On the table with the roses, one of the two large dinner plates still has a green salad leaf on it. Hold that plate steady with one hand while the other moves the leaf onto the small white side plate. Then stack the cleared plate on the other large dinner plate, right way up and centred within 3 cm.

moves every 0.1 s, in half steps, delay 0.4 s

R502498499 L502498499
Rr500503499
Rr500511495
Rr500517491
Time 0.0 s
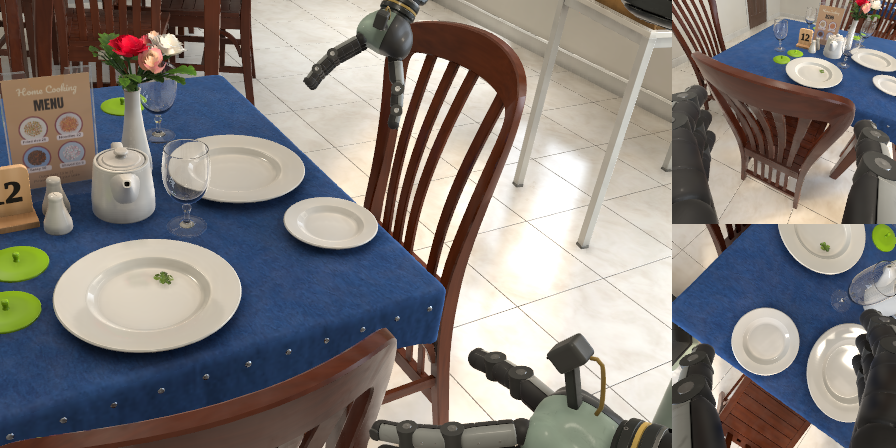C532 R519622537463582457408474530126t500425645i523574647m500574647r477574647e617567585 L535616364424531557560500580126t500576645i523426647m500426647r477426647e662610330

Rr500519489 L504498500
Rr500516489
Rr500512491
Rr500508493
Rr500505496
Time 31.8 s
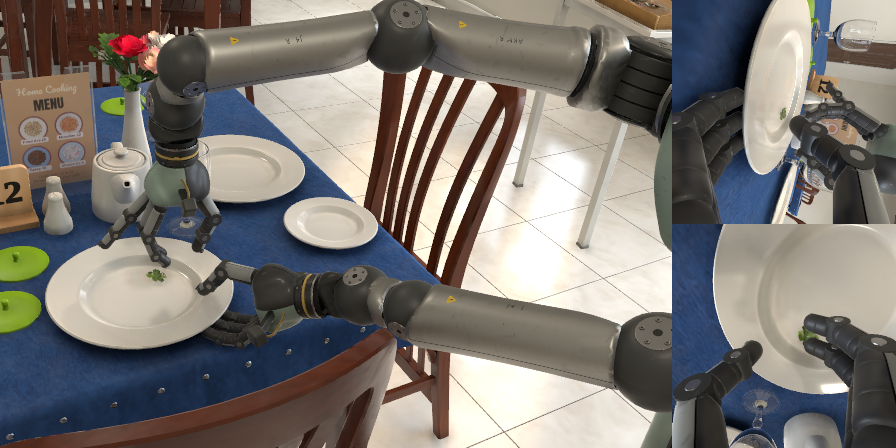C532 R458667486502600498409501458038t500471645i523526646m500526646r477603629e530582499 L472670462412536532467407513037t500513645i523458647m500458647r477458647e596625395

Lt500496497i500503499m500503499r500503499
Lt500493496i500504499m500504499r500504499
Lr500502500
Lt500492497i500503500m500503500r500503500
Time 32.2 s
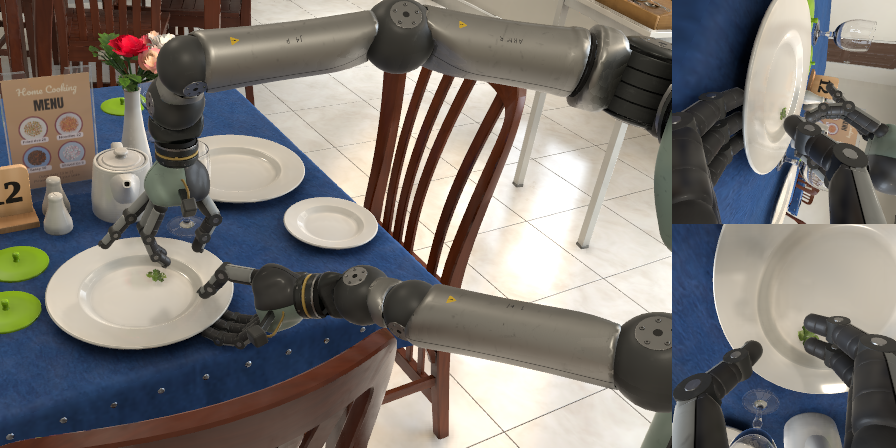C532 R458667486502600498409501458038t500471645i523526646m500526646r477603629e530582499 L472670462412536532467407513032t500508645i523458647m500458647r477459647e596625395

Lt500494498i500502500m500502500r500502500
Lt500495499i500502500m500502500r500502500
Lt500496500i500502500m500502500r500502500
Lt500496500
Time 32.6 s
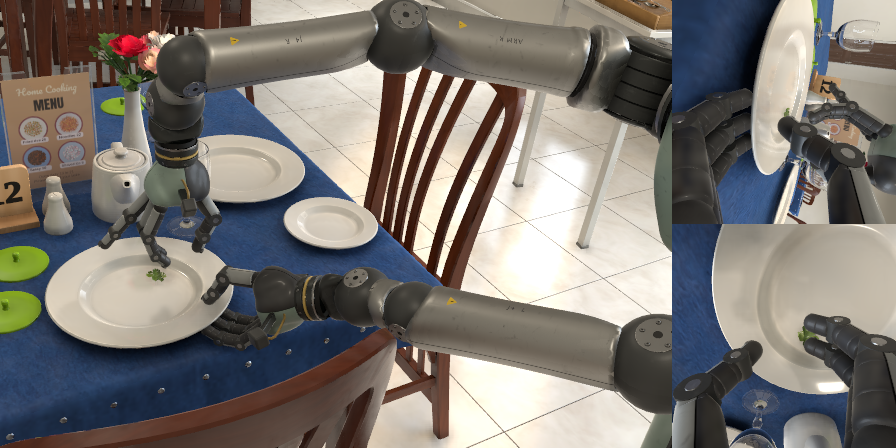C532 R458667486502600498409501458038t500471645i523526646m500526646r477603629e530582499 L473672462412536532466407513016t500501641i523467646m500467646r477467646e596626395

Lt500496500i500501500m500502500r500502500
Lt500496500i500502500m500502500r500502500
Li500502500m500502500r500502500
Li500502500m500502500r500502500
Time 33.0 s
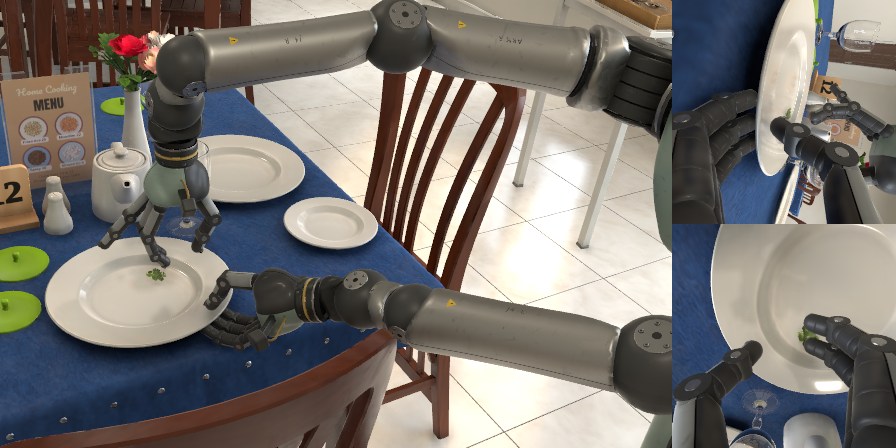C532 R458667486502600498409501458038t500471645i523526646m500526646r477603629e530582499 L473672462412536532466407513008t500496640i523470646m500471646r477471646e596626395

Li500502500m500502500r500502500
L504502498t500499499
R506500499 L506500499
R508504498 L510498497499500498500e497492495
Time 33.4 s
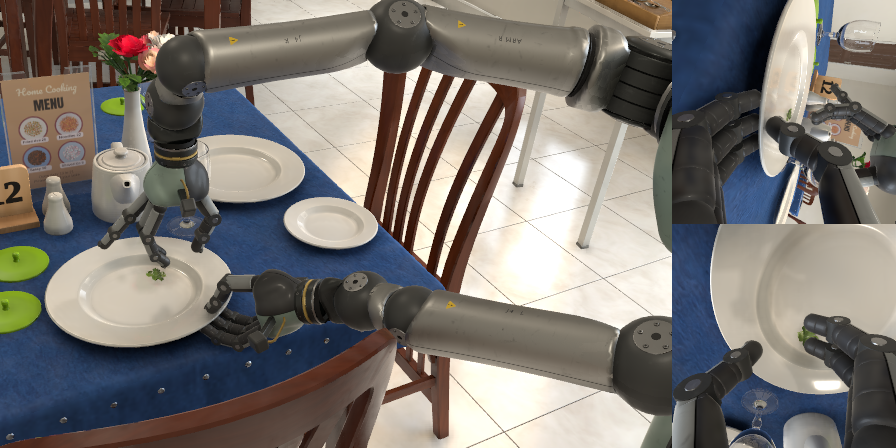C532 R458667486502600498409501458038t500471645i523526646m500526646r477603629e530582500 L473673462412536532466407513001t500492641i523473646m500473646r477474646e596626395

R509506500 L516496496499500494500
R509506500 L521496496496500488500
R510506497 L523498497495500485500
R510506497 L522498495495500485500
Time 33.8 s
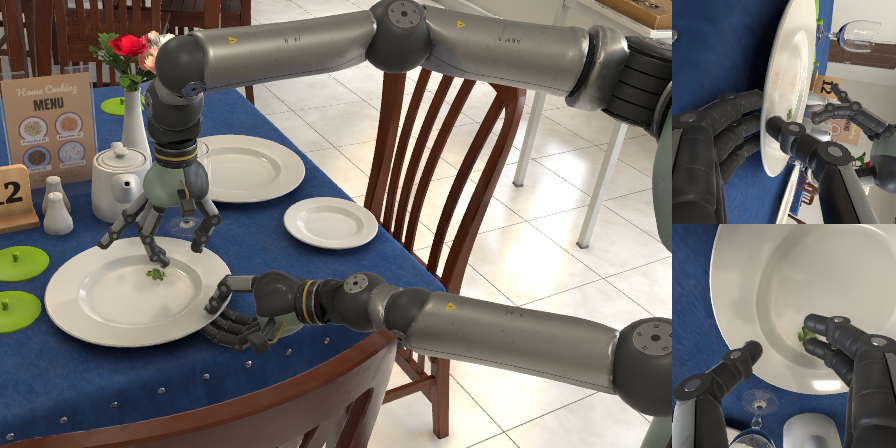C532 R458667486502600498409501458038t500471645i523526646m500526646r477603629e530582500 L473673462412536532467407513001t500493641i523475646m500475646r477475646e596626394

R509508500 L521498496494500483500
R508508498 L519498497494500483500r500502499
R508508498 L520498499494500483500
R510506497 L519498497495500485500
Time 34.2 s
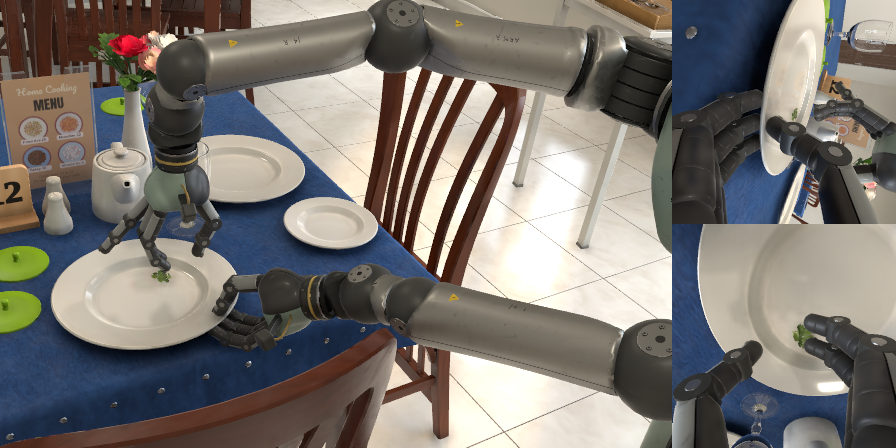C532 R458669486502600498409501458038t500471645i523526646m500526646r477603629e530582501 L477673462416545531458411515001t500493640i523474646m500474646r477474646e595623390

L515498499497500490500
R506500499 L511496499497500495500
hold
L504496498t500499500
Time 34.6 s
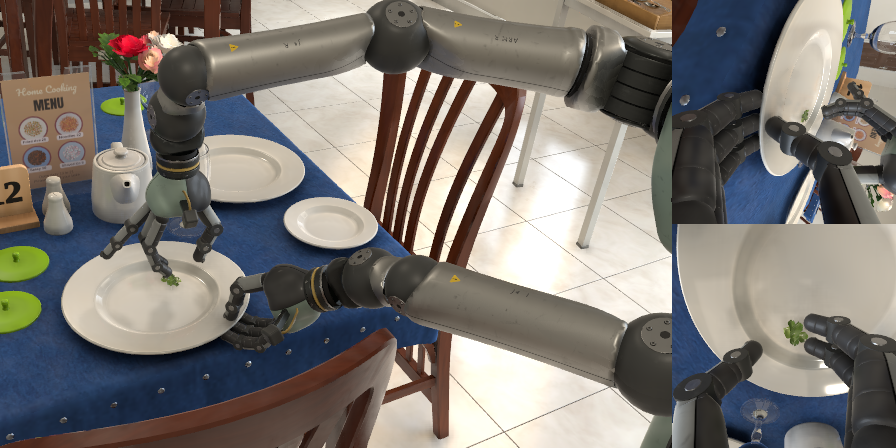C532 R459671486502600498409501458038t500471645i523526646m500526646r477603629e530583502 L480674461422556528447417519001t500492640i523474646m500474646r477474646e594620390

hold
hold
R506500499t500503500i500497500m500497500
R504504498t500504500i500496500m500496500 Lm500502499
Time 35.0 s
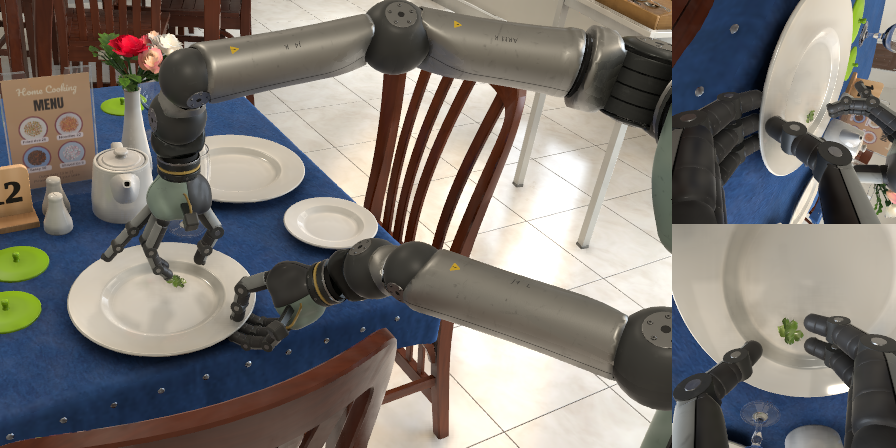C532 R459672485502600498409501458038t500471645i523526646m500526646r477603629e530583502 L481674461424559527445419521001t500493640i523474646m500474646r477474646e594620390

R502506499t500504500
R499506498t500501500i500501500m500501500
R499506498t500503500i500498500m500498500r500499501
R500508500t500500501i500500501m500500501r500499500
R502508499t500501500
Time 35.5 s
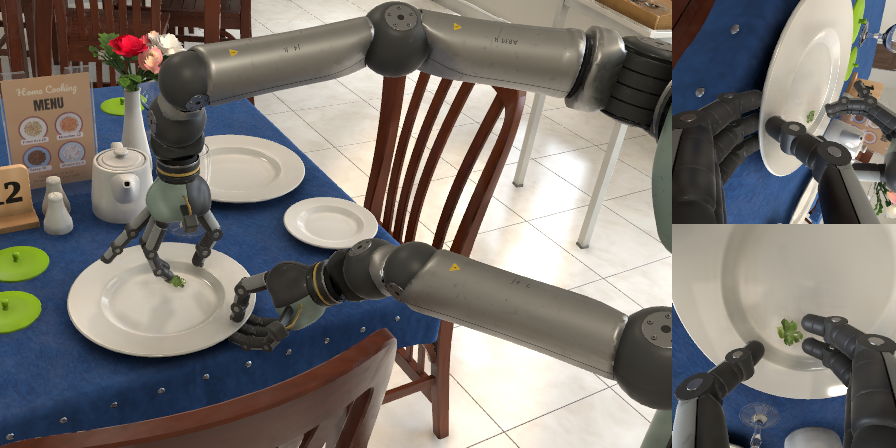C532 R458673485502600498409501458032t500474645i523523646m500523646r477603629e530584501 L481674461424559527444419520001t500492641i523474646m500474646r477474646e594620390

R504506500t500504499i500497499m500497499r500498501
R506506499t500501500i500499500m500499500r500501499
R507506501t500504499i500497499m500497499r500500501
R507508501t500500501i500500501m500500501r500502499
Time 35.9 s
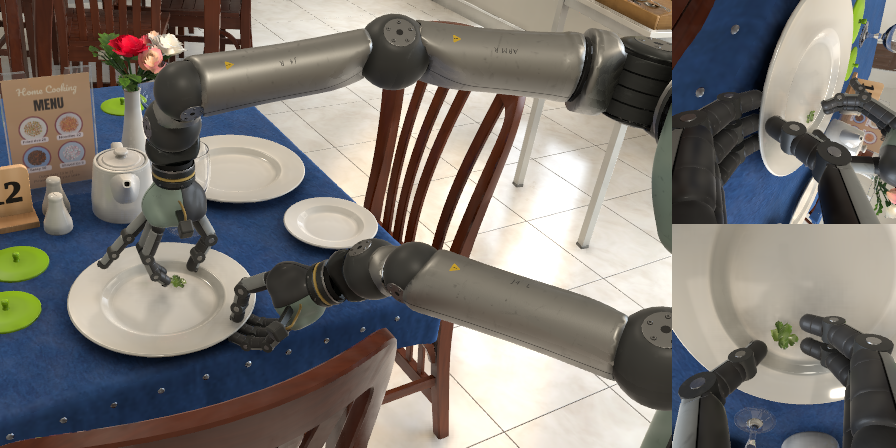C532 R457675485502600498409501458030t500475645i523523647m500523647r477601630e529587497 L481674461424559527444419520001t500493641i523474646m500474646r477474646e594620390

R507508501
R508506498i500501500m500501500
R508506498
R507506501
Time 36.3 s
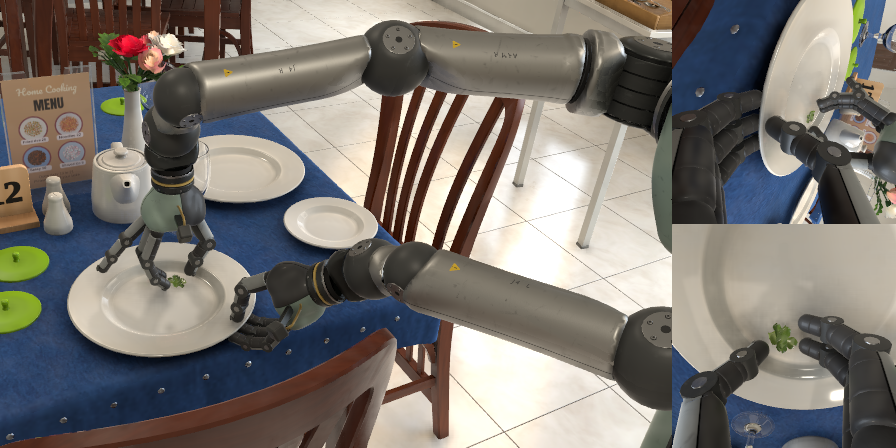C532 R457677485502600498409501458025t500478644i523521646m500521646r477602629e529589496 L481674461424559527445419520001t500493641i523474646m500474646r477474646e594620390

R507496501 Lr500502500
hold
Rt500499500 Li500502500
hold
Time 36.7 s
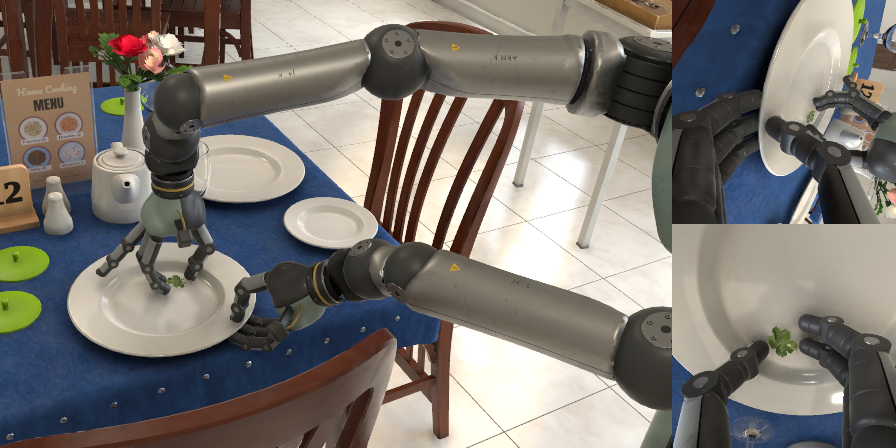C532 R457679485502600498409501458027t500477645i523522646m500522646r477603629e529590495 L482674461424559527445419520002t500492641i523474646m500473646r477474646e594620390

hold
hold
R507498501
R507500501t500502500i500499500m500499500
Rt500505500i500496500m500496500
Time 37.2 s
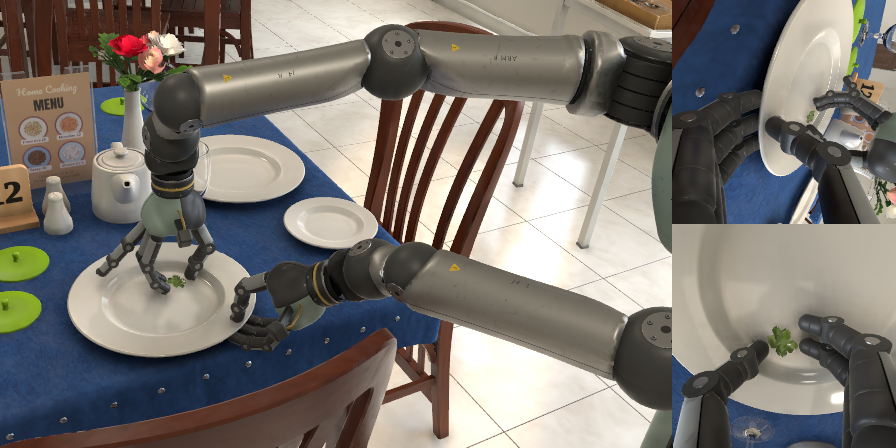C532 R457679485502600498409501458028t500477645i523522646m500522646r477603629e529590496 L482674461424559527444419520002t500493641i523474646m500473646r477474646e594620390

Rt500505500
Rt500505500i500496500m500496500
Rt500505500i500496500m500496500
Rt500505500i500496500m500496500
Rt500505500i500496500m500496500
R506500499t500505500i500495500m500495500
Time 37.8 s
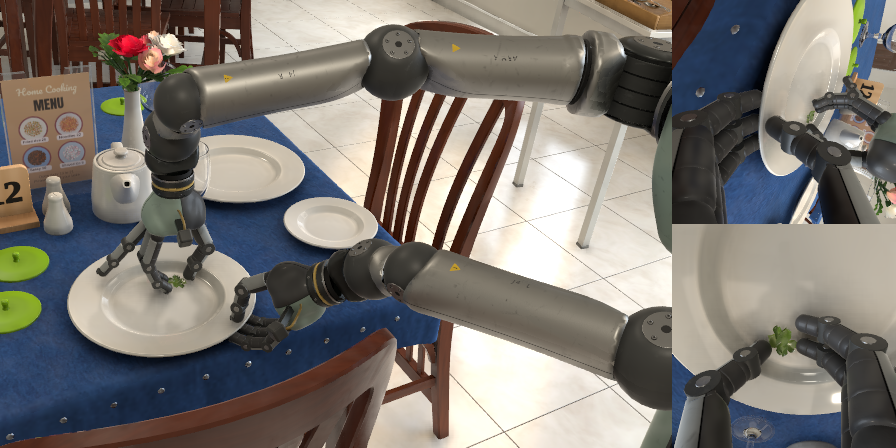C532 R457679485502600498409501458020t500480645i523518646m500518646r477603629e529590496 L482674461424559527445419520002t500493641i523474646m500473646r477474646e594620390

Rt500505500m500495500 Li500502499
Rt500506500i500495500m500501500
Rt500506500i500495500m500501500
Rt500506500i500495500
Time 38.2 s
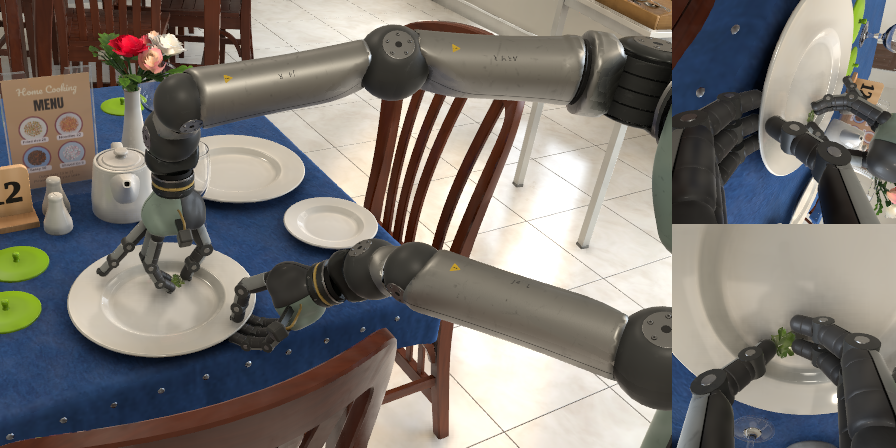C532 R457679485502600498409501458012t500485645i523513646m500514647r477603629e529590495 L482674461424559527445419520002t500492641i523474646m500473646r477474646e594620390

Rt500503500i500495500
Rt500503499i500499500m500496499r500499501
Rt500505497i500498498m500493498r500497502
Rt500508496i500496498m500491497r500494505
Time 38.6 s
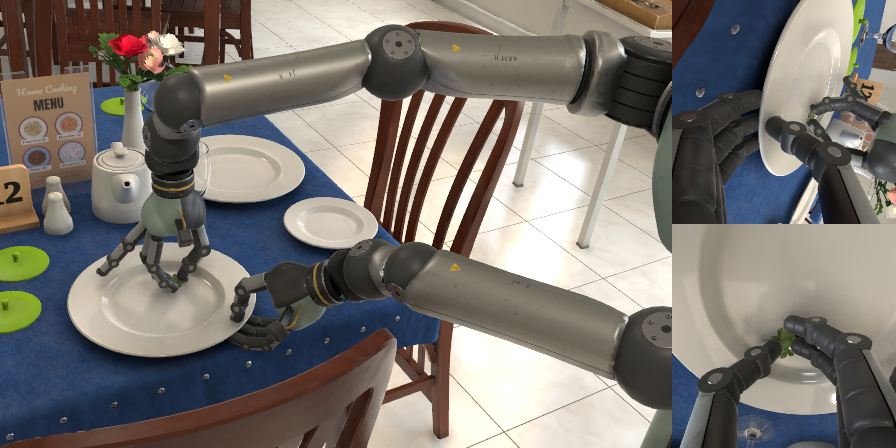C532 R457678485502600498409501458008t500490645i523508647m500515647r477603629e529590495 L482674461424559527445419520002t500492641i523474646m500473646r477474646e594620390

Ri500497498r500494505
Rt500508496r500494505
Rr500494505
R506498499r500493505
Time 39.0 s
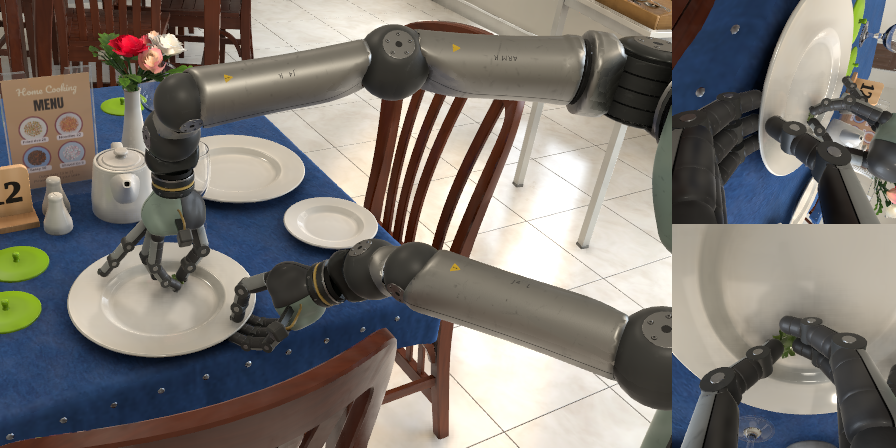C532 R457679485502600498409501458007t500491645i523504645m500515647r477600632e529590495 L482674461424559527445419520002t500492641i523474646m500473646r477474646e594620390

R506496499r500493505
R507490501 Lm500502500
R507480501
R509472500i500499500
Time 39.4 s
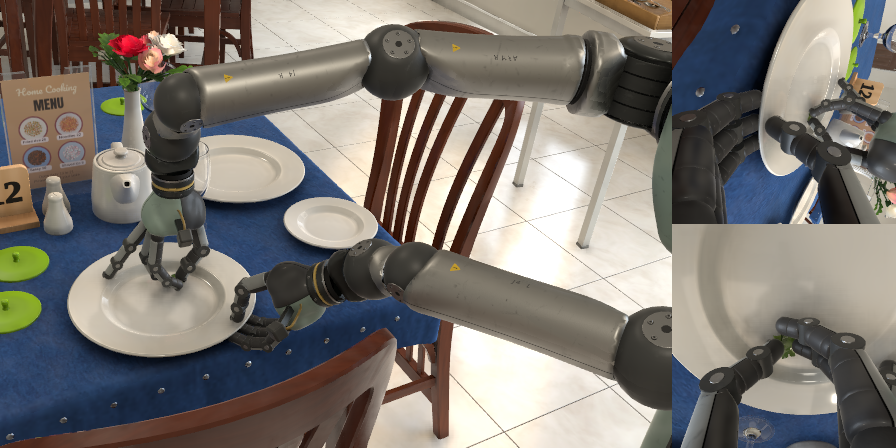C532 R457678485502600498409501458006t500491645i523502644m500515647r477591638e529590495 L481674461424559527445419520002t500492641i523474646m500473646r477474646e594620390

R509468500t500504499m500496499r500500499
R509470500r500501500
R509480500r500499501
Ri500499500m500494498r500495503
